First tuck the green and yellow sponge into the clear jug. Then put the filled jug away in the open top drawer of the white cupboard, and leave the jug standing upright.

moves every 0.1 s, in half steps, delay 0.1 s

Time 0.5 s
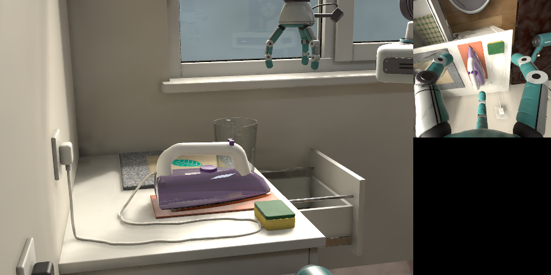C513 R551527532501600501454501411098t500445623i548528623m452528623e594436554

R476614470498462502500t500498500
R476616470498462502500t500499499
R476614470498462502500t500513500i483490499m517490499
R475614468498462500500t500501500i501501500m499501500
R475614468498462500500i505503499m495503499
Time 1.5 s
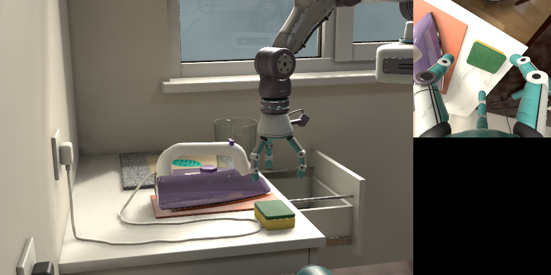C513 R538582516502600501515501401095t500445623i547527623m453527623e574484538

R497522495
R500504500
hold
hold
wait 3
R503496504500498500500
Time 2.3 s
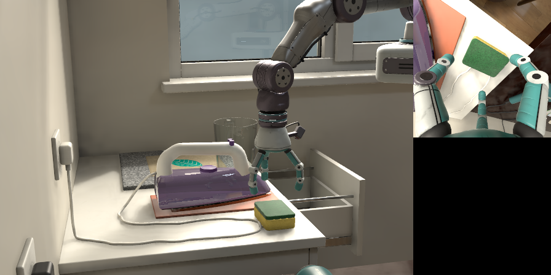C513 R537587514501600501519500402096t500445623i547527623m453527623e574492538

hold
hold
hold
R502522502
R502544502
R503558504
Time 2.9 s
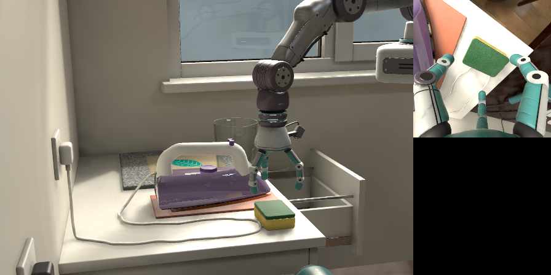C513 R537588515501600501520500402096t500445623i547527623m453527623e574493538

R503556504
R503550504
R502542502498502502500
R502524502
R502508502
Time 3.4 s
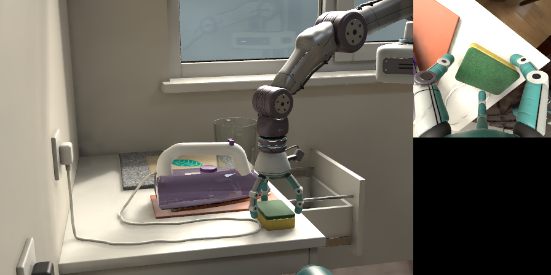C513 R537601515501600501520501402096t500445623i547527623m453527623e576509539

hold
hold
Rt500507500i495497500m505497500
Rt500513500i489494500m511494500
Ri489494500m511494500
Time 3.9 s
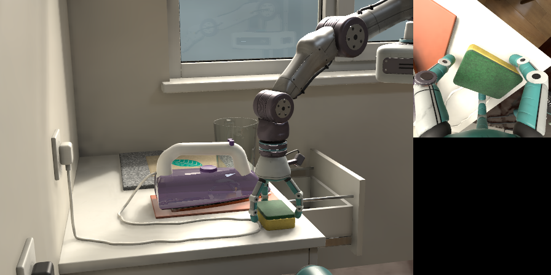C513 R537602515500600500519500402089t500449624i545526623m455526623e576511539

Ri490494500m510494500
Rt500503500i490494500m510494500
Rt500504500i490494500m510494500
Rt500507500i490494500m510494500
Rt500511500i490494500m510494500
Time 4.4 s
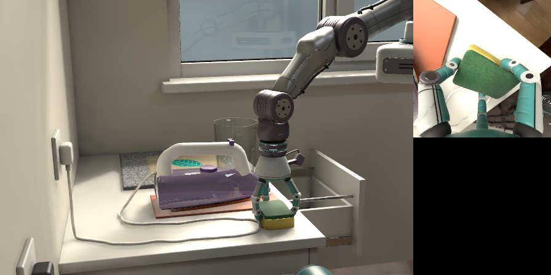C513 R537602515500600500519500402066t500458624i534519624m467519624e576510539

Rt500512499i501500499m500500499
Rt500501499i497498499m503498499
Rt500505499i490494498m510494498
Rt500509498i483490496m517490496
Rt500513497i482489495m518490495
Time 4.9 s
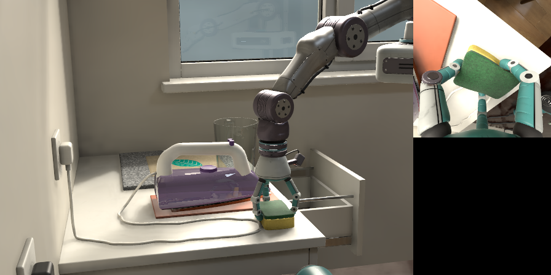C513 R537602515500600500519500402060t500462623i532518623m469518624e576511539

hold
Rt500511498i486492496m514492496
Ri487492496
Rt500510498i487492496m513493496
Ri487492496m513493496
R501484506500504500500t500509498
R499458515500510500500t500509498i487493496m513493496
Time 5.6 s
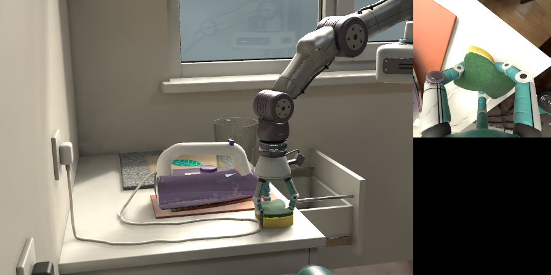C513 R537602515500600500519500402042t500470622i523514622m477513622e576511539

R499426525500518500500t500509498
R498402531500526498500t500509498
R497388535502530498500t500509498i487493496m513492496
R495384538502532498500t500509498m513492495
R495388544502536498500t500509498
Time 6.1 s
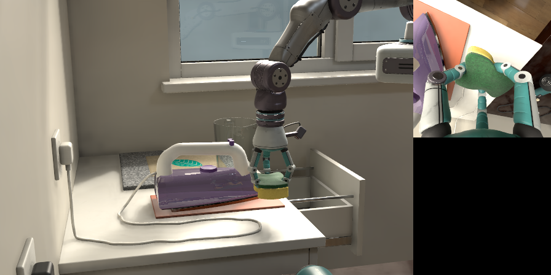C513 R536584520500600500503500400040t500471622i522513622m478513623e572488541

R495396554502538498500t500510498i487492495m513492495
R493412565502540498500
R490432573500542498500t500510497m514492494
R487450578500542498500i486492495
R486466582500542498500
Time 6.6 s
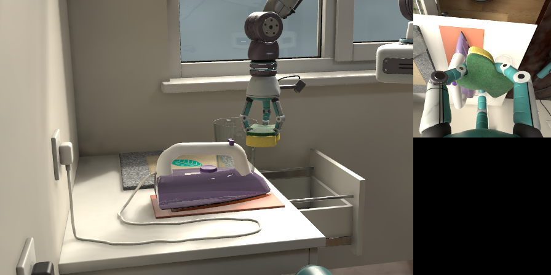C513 R534561533501600501471501404038t500473623i522513623m479512623e573466550

R487478586500542498500
R488488590500540498500
R488492590500540498500
R488494590500542500500
R487494588500542500500
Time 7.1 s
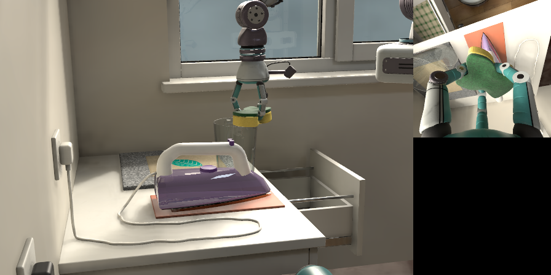C513 R530556555503600501439502421037t500473622i521512623m479512623e571461563

R487494588500540500500
R486494591500540498500
R486494593500542500500
R488494590500542500500
R489494588500540500500
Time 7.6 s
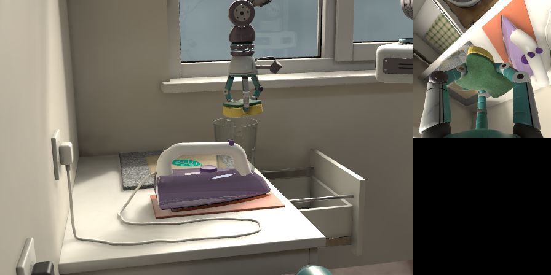C513 R525554577503600500415503447037t500473622i521512623m479512623e569462577

R491494575500534500500
R493494557500524500500
R497496533500514500500
R499498516
hold
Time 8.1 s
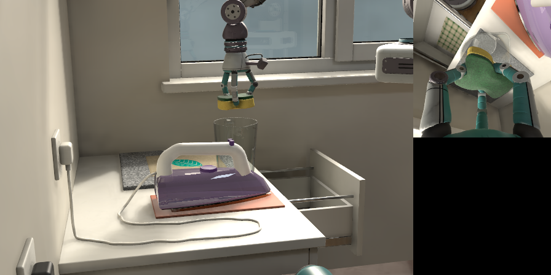C513 R523554593504600499405504470037t500473622i521512623m479512623e569466587

hold
hold
hold
R504498499500502500500
hold
hold
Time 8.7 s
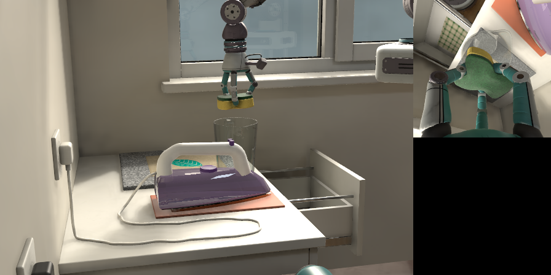C513 R523554594504600499404504472037t500473622i521512623m479512623e569466587

R504498499
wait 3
R502520500
R500540500500498502500
R500548500
R500542500
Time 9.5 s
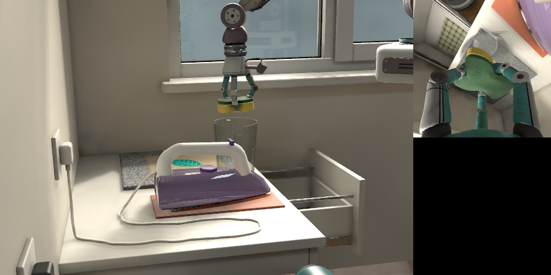C513 R522557594504600500404503471037t500473622i521512623m479512623e568469587

R502536500
R502530500
R504518499
hold
hold
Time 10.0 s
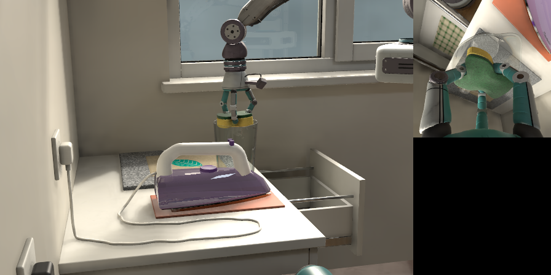C513 R522566593503600500404503471037t500473622i521512623m479512623e566475587

hold
Rt500507498i489494496m511494496
Rt500496501i501501500m499500500
Rt500484501i514508501m486508501
Rt500482500i518510500m483510500
Rt500486499i515508499m485509499
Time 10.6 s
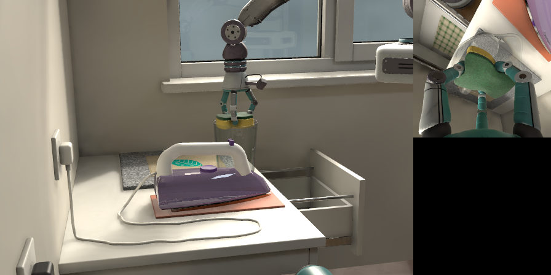C513 R522566593503600500404503471061t500461624i532518624m469518624e566475587

Ri510506498m489506498
Rt500498500i504502499m496502499
Rt500501500i499500500m501500500
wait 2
R502496500500504500500t500512500i490494500m510494500
R500494500500506500500i490494500m511494500
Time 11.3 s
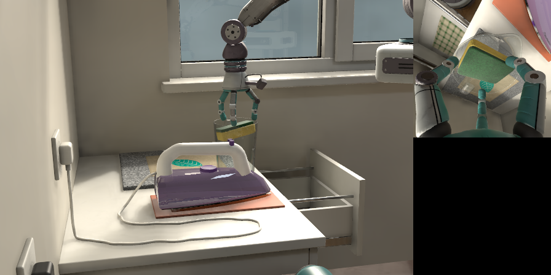C513 R522566593503600500404503471082t500452623i541524623m459524623e566475587

R498494498500506500500i490494500m510494500
R498494498500506500500t500511500i490494500m510494500
R500494498500508500500t500511500i490494500m510494500
R500498498500510502500t500512500i490494500m510494500
R500514500t500503499i495497499m505497499
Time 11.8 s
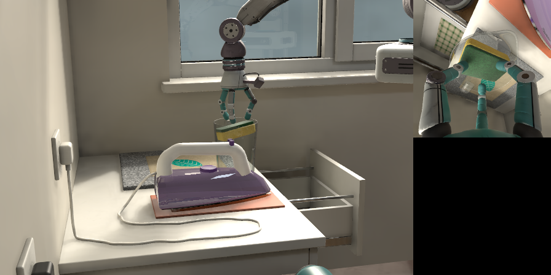C513 R521565593504600500403503476047t500470623i526515623m474515623e566475587

R500532500500504500500t500504500i496498500m503498500
R502542502t500503499i496498499m504498499
R502544500t500508498i492495497m508495497
R502544500t500501500i498499500m502499500
R502540500t500504499i494497498m505497498
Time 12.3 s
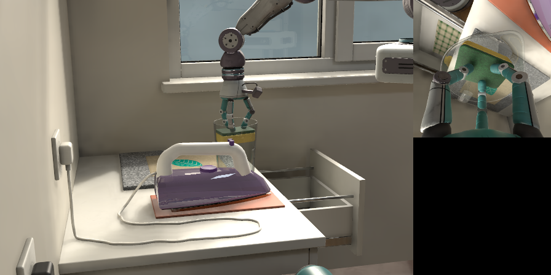C513 R521573593504600500402503480028t500479622i518510622m482510622e565481587

R502524502t500507498i491495497m509495497
R502504502t500506498i493496497m507496497
R504478501t500502500i497498500m503498500
R504454501500500502500i501500501m499501501
R508434500502504508500t500493503i509505504m491505504
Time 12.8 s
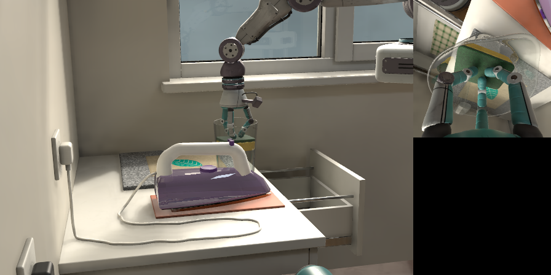C513 R521577593503600500402503480012t500485621i510506620m490506619e565485587

R519428502503508514500t500493502m491505503
R527448503501508516500i507504502
R521476502
R510496500500502502500
R502500502
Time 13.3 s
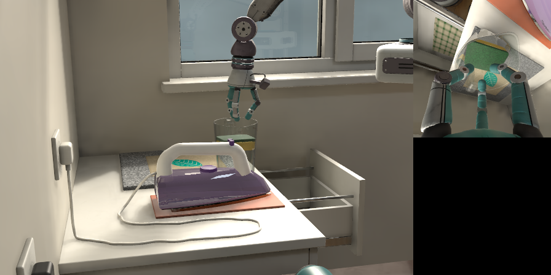C513 R524564593494600501401494484030t500478623i519511623m481511623e568467587

R502498502500500500500
R515494503501502506500
R535490503500508512500
R548494505501510514500
R548500505501510514500
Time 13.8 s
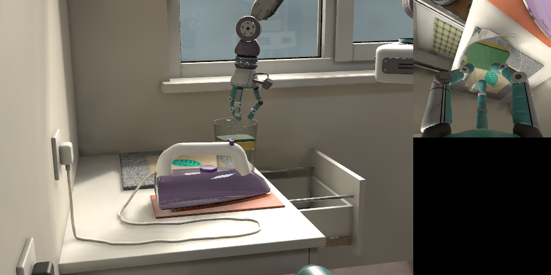C513 R527564593491600502401491487031t500478623i520511623m481511623e570463587

R533516503
R519530502501504504500
R507540503
R502542502500500500500
R502538502
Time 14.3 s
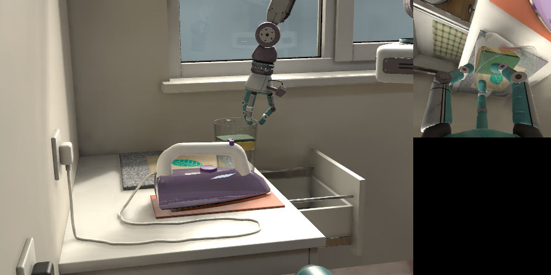C513 R533568594484599503402484492031t500478623i520511623m481511623e571462588

R504534501
R504524501
R504512501
hold
hold
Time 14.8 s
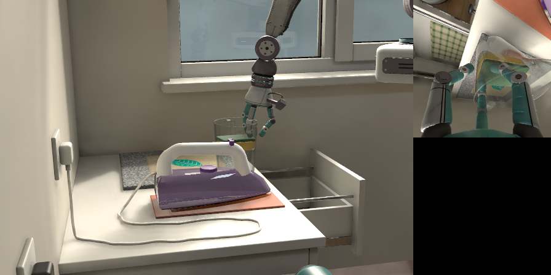C513 R533576594484599503402485491031t500478623i520511623m481511623e568468588

Rt500505500i495497500m504498500
hold
Rt500505500i495497500m504498500
Rt500505500i495497500m504497500
Rt500505500i495497500m504497500
Rt500505500i495497500m504497500
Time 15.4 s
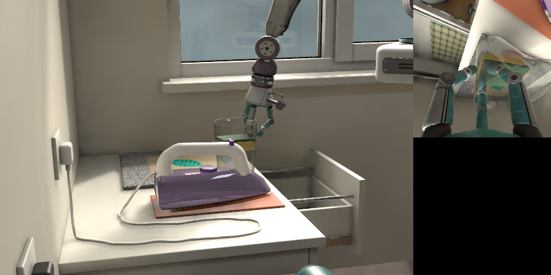C513 R534576594484599503402484491018t500485623i513508624m486508623e568468588

Rt500501500i495497500m505497500
Rt500499500i495497500m505497500
Ri494497500m505497500
Ri494497499m505497499
Rm505497499
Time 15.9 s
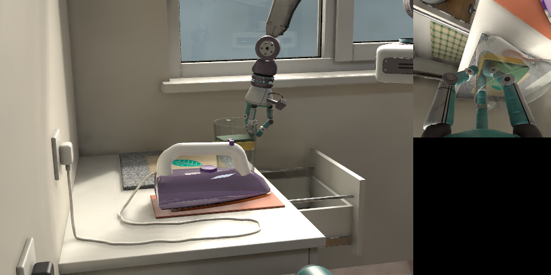C513 R534576594484599503402484491008t500485624i507504624m492505624e568468588

Rt500503499i496498498m503498499
Rt500517491i480489484m519489485
Rt500528481i469482466m530482468
Rt500530476i465480455m534480457
Ri466480456m533481459
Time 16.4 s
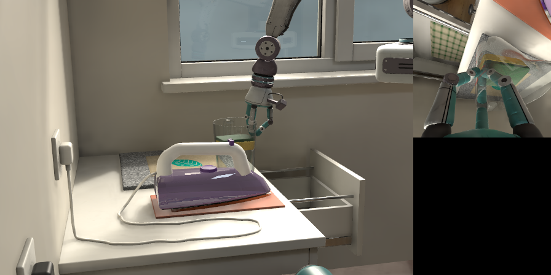C513 R534576594484599503402485491000t500491621i503502622m496503622e568468588

Rt500527478i466480457m533481460
hold
hold
R517476513500506502500
R530452529498514502500
R550438547498522502500
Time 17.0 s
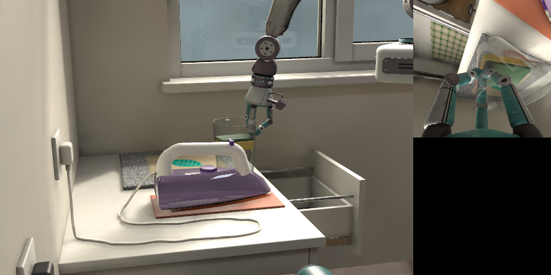C513 R535573595484599503401484494000t500492621i503502622m496502621e570464590

R566440562498528500500
R576454574498532500500
R581472579498536500500
R582496581498538502500
R579516580498540502500
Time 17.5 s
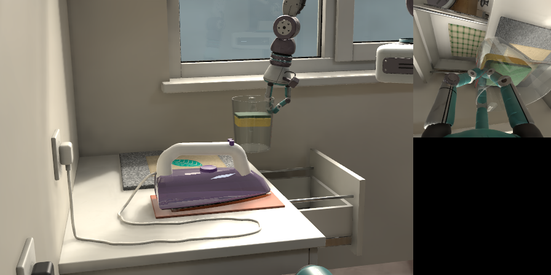C513 R551562611485599507403484520000t500492621i503502622m496502621e580452601

R572544573498538502500
R564568563498534502500
R548592547498526502500
R533604532500520502500
R523610522500516502500
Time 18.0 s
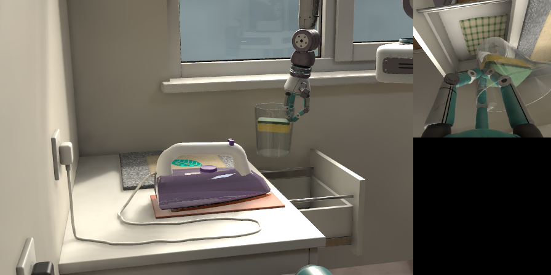C513 R565575625486598510412483544000t500492621i503502622m496502621e581462614

R518612517500514502500
R517612515500514502500
R517612513500512502500
R515612511500512502500
R515612511501512504500
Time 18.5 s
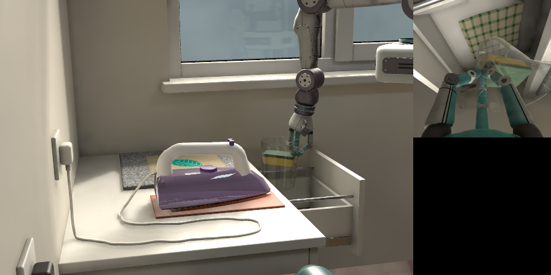C513 R569603629486598511418482555000t500492621i503502622m496502621e579489621

R515608511501512504500
R515600511500512502500
R512580508500510502500
R509556506500506502500
R505528503
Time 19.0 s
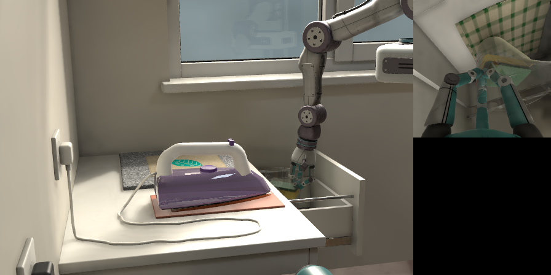C513 R571630632486598512425482564000t500492621i503502622m496502621e585518621

hold
hold
hold
R502500500
R502506500t500526479
R502510502
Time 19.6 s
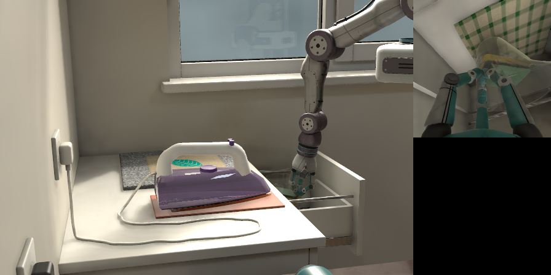C513 R572633632486598512425481564000t500492621i503502622m496502621e586520620

R502510502
R502510502
R502510500i466480456
R502496500
hold
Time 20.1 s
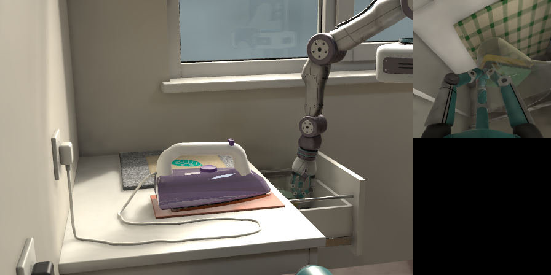C513 R572635632486598512425481564000t500492621i503502622m496502621e587522620

hold
hold
hold
hold
R500500502t500520487i472484472m526485475
R498500502t500506497i490494494m509495495
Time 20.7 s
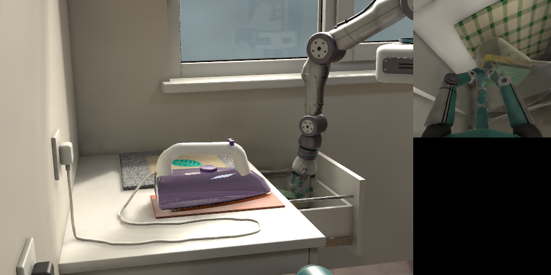C513 R572634632486598512425481564000t500492621i503502622m496502621e586521620

R498500502t500499500i501500500m499500500
R498498502t500497500i503501500m498501500
R498500502t500496499i505503499m495503499
R496498503t500486501i514508500m486508500
R498490502t500484501i514508500m484509500
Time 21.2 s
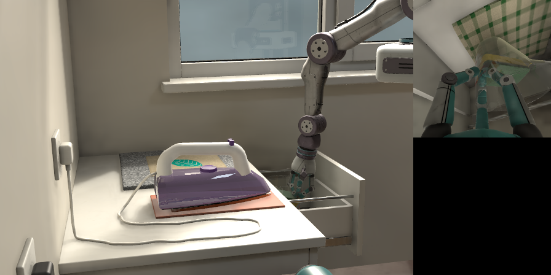C513 R571634633486598512425481564005t500487621i506503623m493504622e586522620

R500476502t500492501m484509500
R502460500t500501501m489506500
R502446500i502501500m493504500
R502428500m500500501
R502412502m505497501
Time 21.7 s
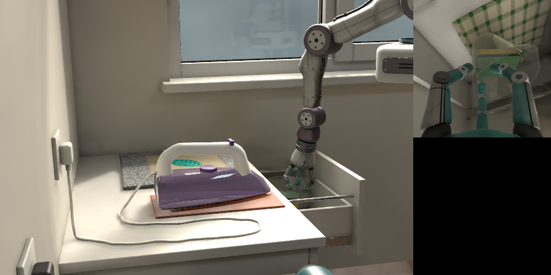C513 R570627633486598512425481564036t500477623i519511623m475515622e584514622

R502400502m506496501
R502392502
R502390500
R504394499
R504414499
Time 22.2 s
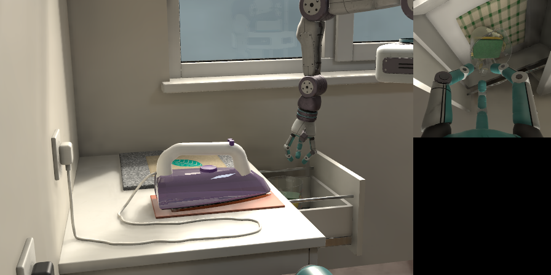C513 R570602633485598513425481564032t500478623i519511623m480512623e581489624

R502440502
R502468502
R502488502
hold
hold
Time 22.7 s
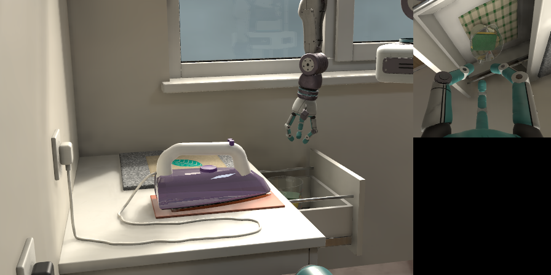C513 R571589633486598512425481564031t500478623i519511623m480511623e583476623

hold
hold
hold
hold
hold
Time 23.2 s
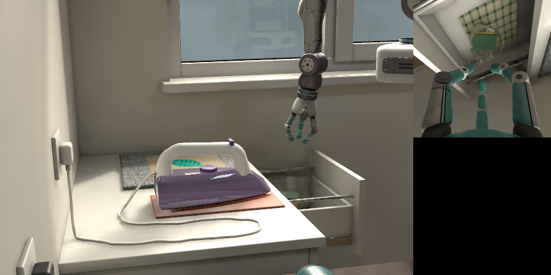C513 R571589633486598512425481564031t500478623i519511623m480511623e583476623

hold
hold
hold
hold
hold
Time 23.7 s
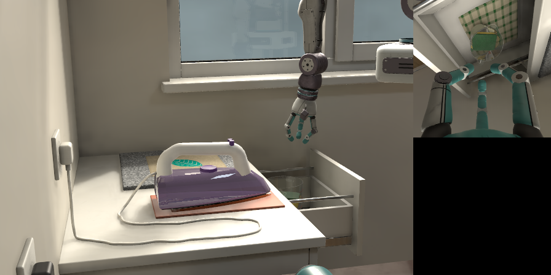C513 R571589633486598512425481564031t500478623i519511623m480511623e583476623

done
